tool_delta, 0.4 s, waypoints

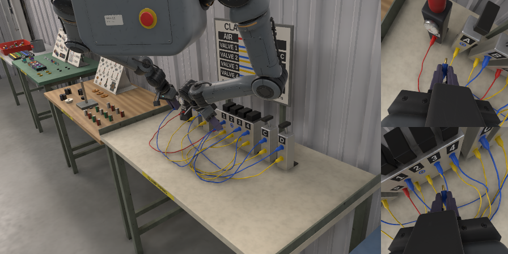R 54 633 1277, 48 86 15, 31 -1 -95, 13. L -135 633 1541, 30 86 40, 80 0 -60, 13. Base. Camera 774, -4 44 90, 100 9 0

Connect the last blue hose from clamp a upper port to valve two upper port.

R516462538518499471487 L517528537486500524487 B500500500
